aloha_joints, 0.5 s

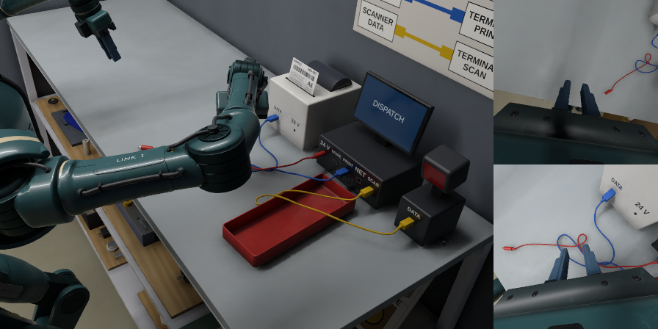R joints 104 36 -104 85 107 -55 -11, 580 -105 106, 27 42 -87, 83 -56 -1, 27. L joints 90 63 -66 112 92 -95 50, 457 265 179, 29 -14 -94, 0 -99 15, 20. Torso joints 336. Base. Camera -53 -878 754, 52 60 -61, 77 -63 3
[1.571, 1.103, -1.152, 1.960, 1.599, -1.650, 0.875, 0.18, 1.813, 0.636, -1.823, 1.492, 1.876, -0.966, -0.188, 0.25, 0.336, 0.000, 0.000, 0.000]

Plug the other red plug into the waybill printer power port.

[1.569, 1.104, -1.153, 1.961, 1.598, -1.648, 0.876, 0.18, 1.763, 0.580, -1.738, 1.491, 2.014, -1.055, -0.546, 0.25, 0.337, 0.000, 0.000, 0.000]
